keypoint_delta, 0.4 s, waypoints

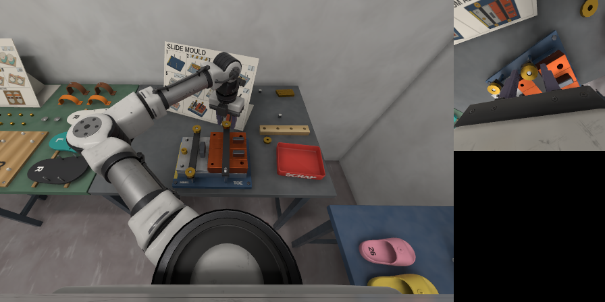R -1 501 489, -1 100 1, 92 1 -39, 45. Base. Head 0 54. Camera 606, 0 81 58, 100 0 0

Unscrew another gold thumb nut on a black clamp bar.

R500500500537500484463499515 B500500500 E499500
